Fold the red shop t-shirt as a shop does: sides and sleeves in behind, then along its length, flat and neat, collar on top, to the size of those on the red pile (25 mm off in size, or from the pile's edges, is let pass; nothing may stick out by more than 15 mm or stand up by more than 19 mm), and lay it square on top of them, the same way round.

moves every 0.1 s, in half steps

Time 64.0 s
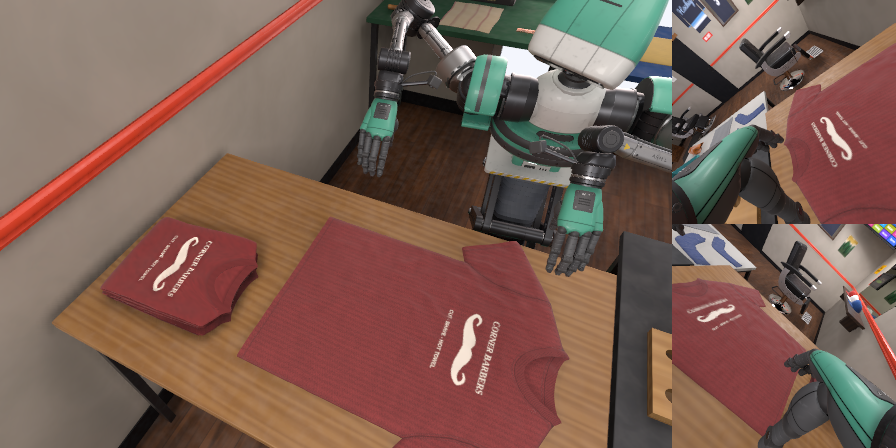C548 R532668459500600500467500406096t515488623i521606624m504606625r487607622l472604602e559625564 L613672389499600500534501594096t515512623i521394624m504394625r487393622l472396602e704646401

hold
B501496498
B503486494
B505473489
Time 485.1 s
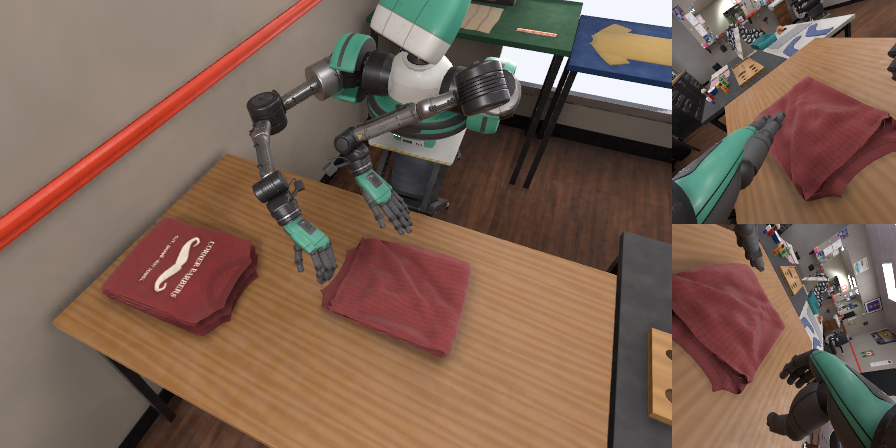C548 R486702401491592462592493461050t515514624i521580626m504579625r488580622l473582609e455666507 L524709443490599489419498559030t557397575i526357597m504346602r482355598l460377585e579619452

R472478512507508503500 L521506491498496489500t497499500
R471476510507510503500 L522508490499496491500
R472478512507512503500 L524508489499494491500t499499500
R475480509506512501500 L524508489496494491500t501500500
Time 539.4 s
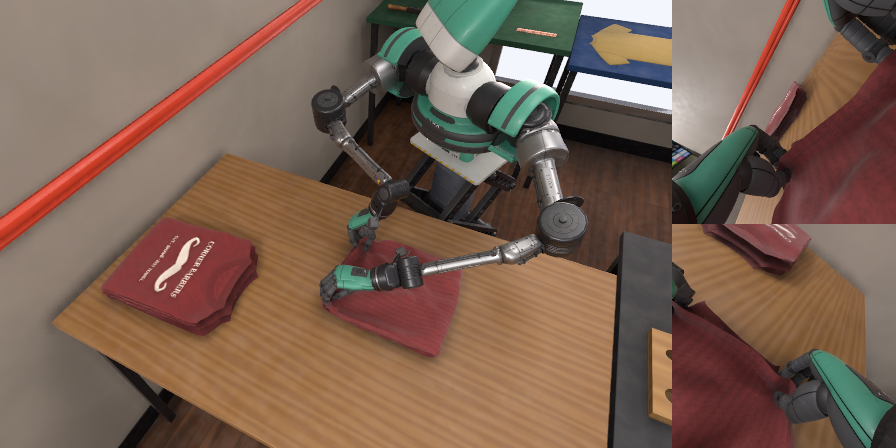C548 R520734443517597484411522541000t519543622i526558626m503557625r487553622l472554610e498670514 L497730399448584484582544465000t513456623i521441626m504443626r488450621l472447609e621675401

R501494497502500503500i493480492r501498500 L499490498499500498500
R502488496503500505500 L499484498
R503482498502500506500i495479491m501490495l501499500 L500480500498500497500
R503476498502500506500t504529485r500499500 L500480500
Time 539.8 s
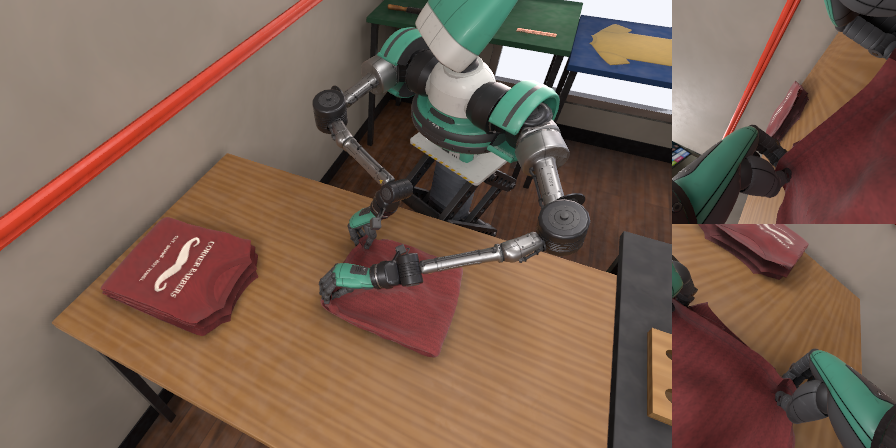C548 R521732442514598486411519541000t516544622i519559626m503556625r488551622l472554610e499669513 L497727398449584483583543464000t513456623i521441626m504443626r488450621l472447609e620671400

R502472499503500508500t504528485 L500478500499500496500
R501472497503502508500m501490496 L502478499499500496500e497466495
R501470497503502508500t503528484i499477490l500499500 L501474497498500497500e497464495
R502470499503500508500e507470488 L502474499
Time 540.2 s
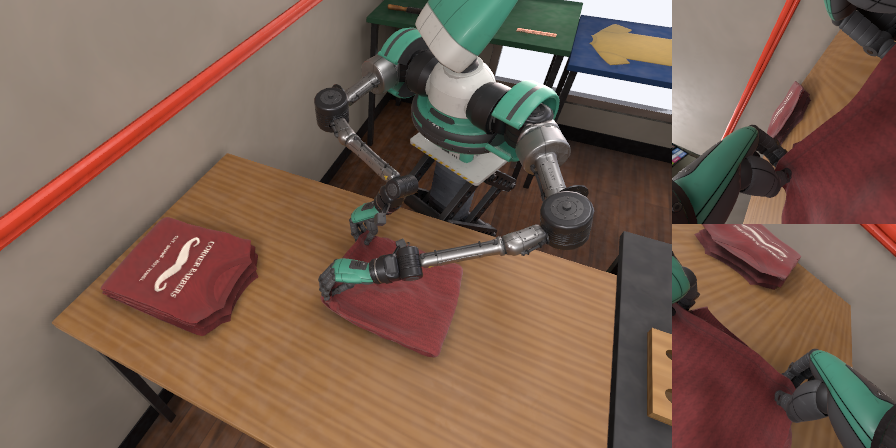C548 R521726442509599488410513542000t517544622i522559626m503555625r488551622l473553610e500667510 L497723398451585482584541464000t513456623i521441626m504443626r488450621l472447609e619664399

R502468499503500508500t503529484i498477490r500499500e507466488 L502474499498500497500
R504468499503500508500m502490495 L503474498
R504470499503500508500i497477490 L504476499498498497500
R503466498501500509500 L503474498
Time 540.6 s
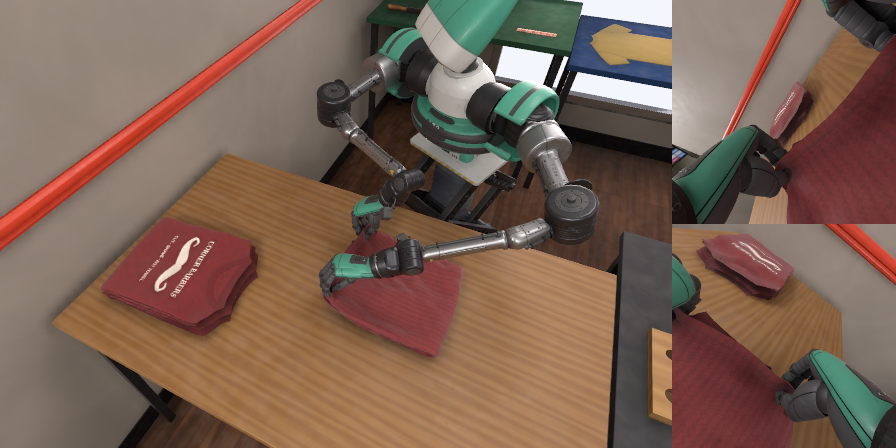C548 R521719442503599490410507542000t517545622i520560626m504554625r488550622l473552610e502661508 L498718398453586481585539464000t513456623i521441626m504443626r488450621l472447609e620659399

R503468498503500508500 L503474498498500497500t504486494i499513495m500506497
R506470498503500508500 L506476498t503487495i499512496m500506498
R506470498501500509500 L506474498497500499500
R506472498500500507500e509476492 L506478498
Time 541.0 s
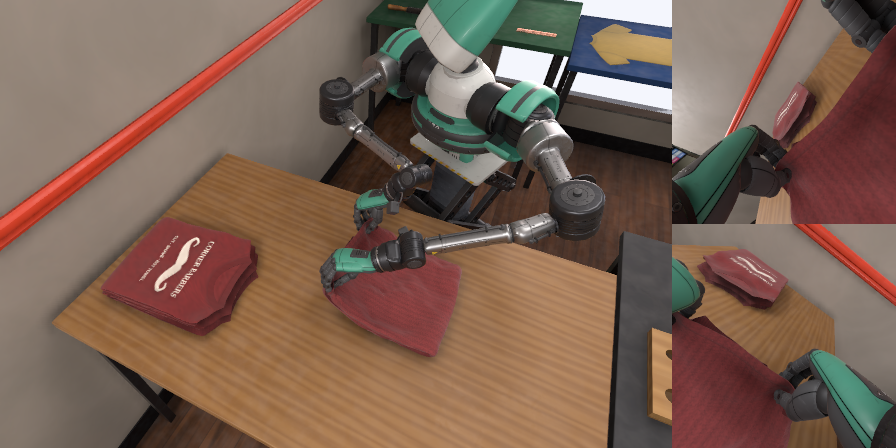C548 R522713441497600491409501542000t519545622i524559626m505555625r488550622l473552610e504658506 L499712397454586480585537464000t513456623i521442626m503444626r488450621l472447609e621657399

R503474498502500506500e508468494 L503478498499500498500
R503476498502500506500e512468492 L503480498499500498500l500501500
R504478499502500506500e510474493 L506482498
R506480498501500504500e510476493 L506484498
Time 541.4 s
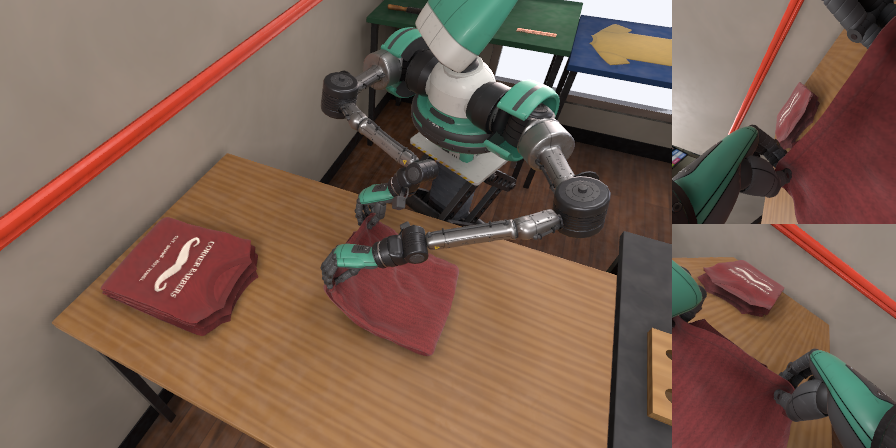C548 R522708441492599492410497542000t519545622i524559626m505555625r488550622l473552610e506652505 L500708397455587479586536463000t513456623i521442626m503444626r488450621l472448609e623655399

R504484499501500504500e508482494 L504486499499500498500
R502488499
hold
hold
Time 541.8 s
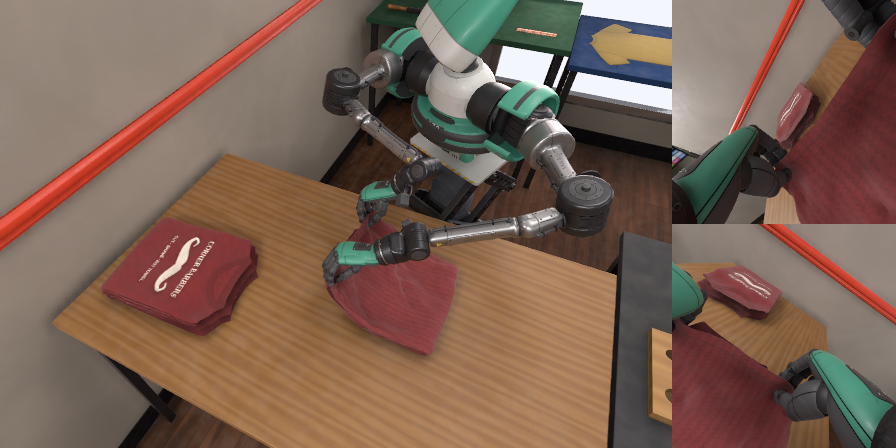C548 R523706441491599492410495543000t519545622i524559626m505555625r488550622l473552610e507649504 L501707397455587479586535463000t513456623i521442626m503444626r488450621l472448609e624654399

hold
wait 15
R503492501 L502492499
R504486499e503486501 L506484498
R506480498498498501500e506480498 L506480498
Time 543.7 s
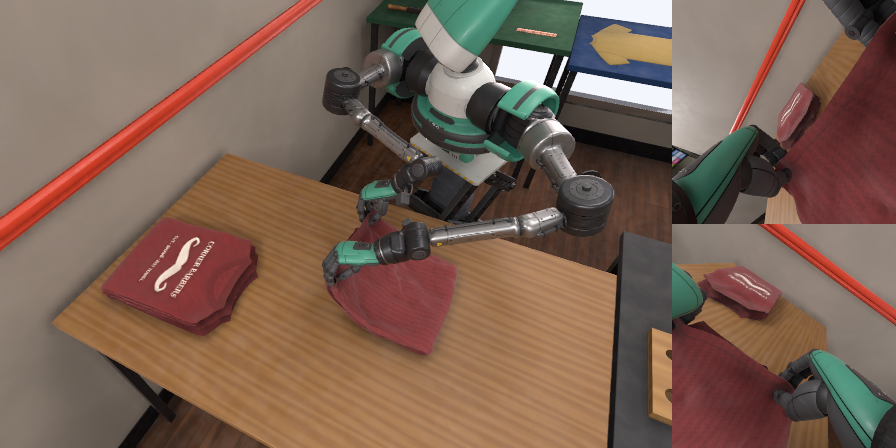C548 R523704441491599492410495542000t519545622i524559626m505555625r488550622l473552610e507648504 L501705396455587479586535463000t513456623i521442626m503444626r488450621l472448609e624654399

R508480497e508480497 L508480497
R508478497e508480497 L508478497
R506478498501500502500e509480496 L508478497
R506476498e511480495 L506476498498500501500
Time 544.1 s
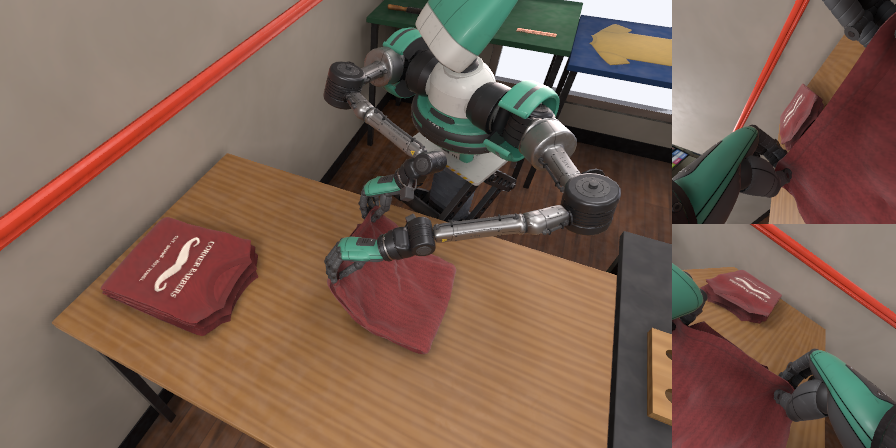C548 R525700440490599492409494542000t519545622i524559626m505555625r488550622l473552610e509644504 L503701396455587479586535463000t513456623i521442626m503444626r488450621l472448609e626653399

R508476497499498503500e511476498 L506476498
R508476497499498503500e511478498 L508476497
R508474497e511480498 L508476497
R508472497499500503500e512476499 L507472496
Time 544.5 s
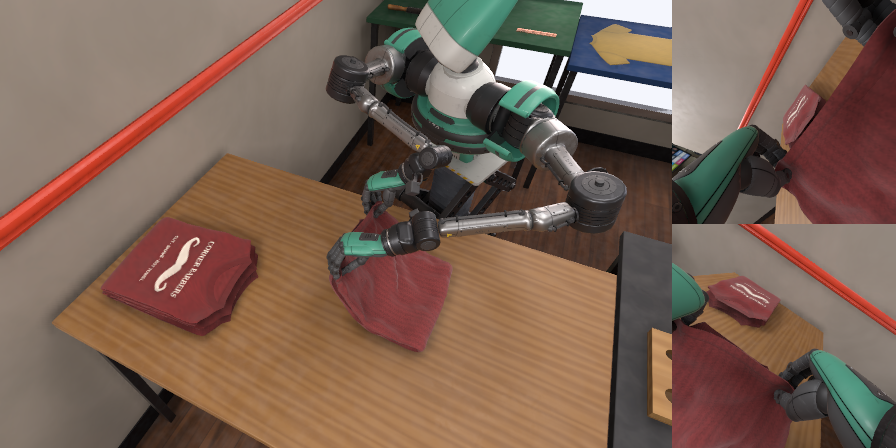C548 R526695439488599492409493541000t519545622i524559626m505555625r488550622l473552610e511639503 L504696395455586478586535463000t513456623i521442626m503444626r488450621l472448609e628652399

R508474497499498503500e510478501 L507472496
R506474498e509480499 L508472497
R506472498501498502500e512480499 L508472497
R505470497501498504500e516474499 L505472497
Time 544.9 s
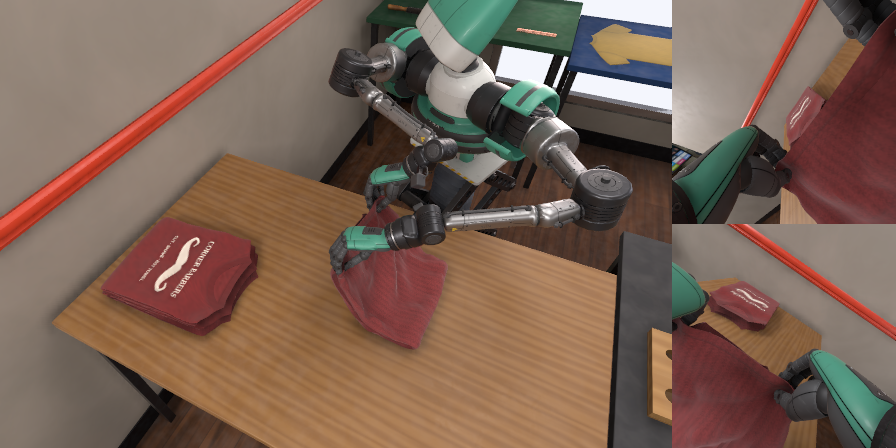C548 R528690439487599491409491540000t519545622i524559626m505555625r488550622l473552610e513635503 L506690394455586478586536463000t513456623i521442626m503444626r488450621l472448609e630651400

R505470497e516474499 L505470497
R505470497499500503500e513478501 L505470497
R503470498499500503500e511480502 L505470497
R502470499499498503500e511476505 L503470498
